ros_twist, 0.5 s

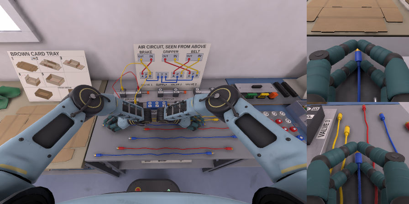R 436 -256 27, 1 -94 -34, -100 -1 0, 0, tips 19 -7 131, 19 6 131, -19 11 132, -19 -8 131. L 429 248 27, -1 94 -34, 100 1 0, 0, tips 19 6 131, 19 -7 131, -19 -8 131, -19 12 132. Base. Head 0 53. Camera 127 0 625, 60 0 -80, 0 -100 0

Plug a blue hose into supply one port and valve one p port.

right_twist: {linear: {x: -0.021, y: 0.018, z: 0.166}, angular: {x: 0.50, y: -0.18, z: -0.05}}
right_gripper: {position: 0.000}
right_thumb: {thumb_x: 0.000, thumb_y: 0.000, thumb_z: 0.000}
right_index: {index_x: 0.000, index_y: 0.000, index_z: 0.000}
right_middle: {middle_x: 0.000, middle_y: 0.000, middle_z: 0.000}
right_ring: {ring_x: 0.000, ring_y: 0.000, ring_z: 0.000}
left_twist: {linear: {x: -0.021, y: -0.018, z: 0.165}, angular: {x: -0.50, y: -0.20, z: 0.06}}
left_gripper: {position: 0.000}
left_thumb: {thumb_x: 0.000, thumb_y: 0.000, thumb_z: 0.000}
left_index: {index_x: 0.000, index_y: 0.000, index_z: 0.000}
left_middle: {middle_x: 0.000, middle_y: 0.000, middle_z: 0.000}
left_ring: {ring_x: 0.000, ring_y: 0.000, ring_z: 0.000}
cmd_vel: {linear: {x: 0.000, y: 0.000}, angular: {z: 0.000}}
head: {pan: 0.00, tilt: 0.00}
